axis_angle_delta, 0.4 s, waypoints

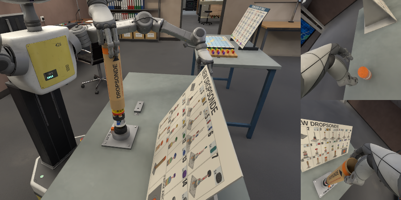R 542 -73 391, 0 0 -100, 72 -69 1, 50, tips 13 16 134, 26 82 135, 7 82 135, -11 47 60. L 777 454 135, 1 0 -100, -72 69 0, 62, tips 12 -12 133, 26 -90 135, 7 -90 136, -11 -43 71. Base. Camera 933 -574 566, -37 77 -52, 90 43 -1

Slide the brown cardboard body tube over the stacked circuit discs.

right position: 0.0 0.0 -1.0; gripper: 3.5; thumb: -0.2 2.3 -0.4; index: -0.1 -1.2 -0.2; middle: -0.1 -1.0 -0.3; ring: 0.0 0.0 0.0
left position: 0.0 0.0 0.0; gripper: 6.3; thumb: 0.0 0.0 0.0; index: 0.0 0.0 0.0; middle: 0.0 -0.1 0.0; ring: 0.0 0.0 0.0
